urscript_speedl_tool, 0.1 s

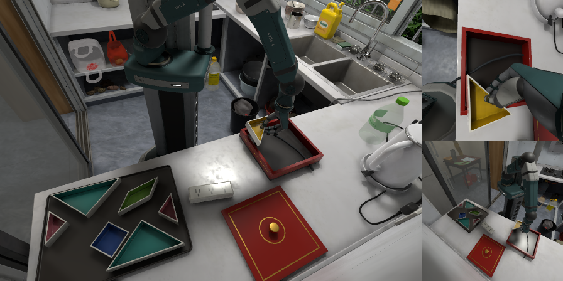R 257 630 621, -57 80 19, 76 61 -25, 3, tips 15 38 124, 21 55 125, 4 55 124. Base. Camera 1494, 4 76 65, 100 -5 0

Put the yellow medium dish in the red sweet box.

speedl(in_tool([0.044, 0.023, -0.013, 0.06, 0.08, 0.07]), a=5)
rq_move(255)
set_thumb([0.000, 0.000, 0.000])
set_index([0.000, 0.000, 0.000])
set_middle([0.000, 0.000, 0.000])
set_base([0.000, 0.000, 0.00])
